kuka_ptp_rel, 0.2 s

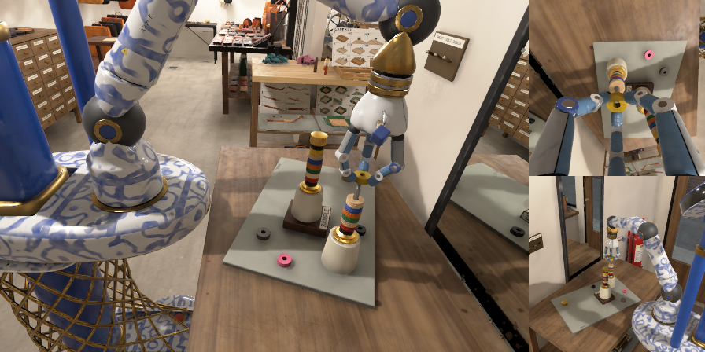R joints -7 26 -29 86 13 71 -154, 531 -113 1104, 0 1 -100, -64 77 1, 24, tips 0 -21 146, 18 10 146, -17 9 146. Torso joints 578. Base. Camera 323 -561 1382, 6 84 -54, 100 -3 6

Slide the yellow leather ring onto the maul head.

PTP_REL {A1 0.24, A2 0.78, A3 0.52, A4 1.75, A5 0.35, A6 -2.48, A7 -0.29}
GRIP(9.6)
